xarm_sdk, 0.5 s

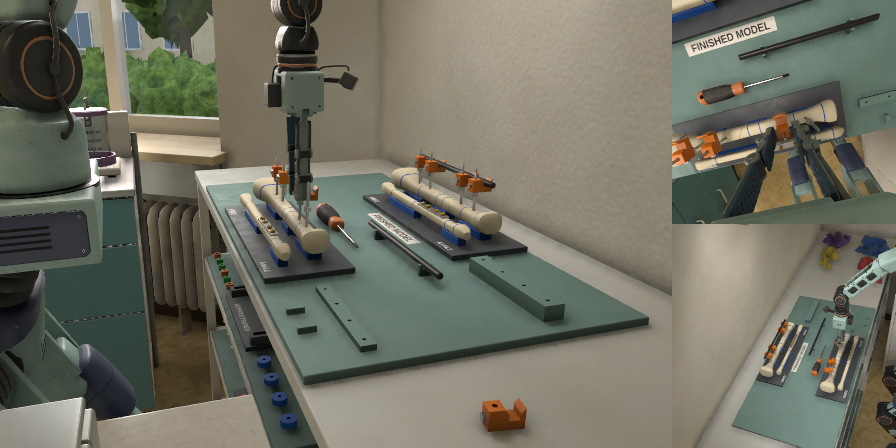R 407 96 125, 0 0 -100, -3 -100 0, 29. Base. Camera 131 -843 357, 32 90 -29, 94 -34 0
arm.set_servo_cartesian([406.5, 96.5, 125.1, -179.9, 0.2, -1.7])
arm.set_gripper_position(181)
base.move(0.0, 0.0, 0.0)

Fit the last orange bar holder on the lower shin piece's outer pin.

arm.set_servo_cartesian([407.2, 85.5, 175.1, -180.0, 0.4, -2.0])
base.move(-0.1, 0.1, 0.0)
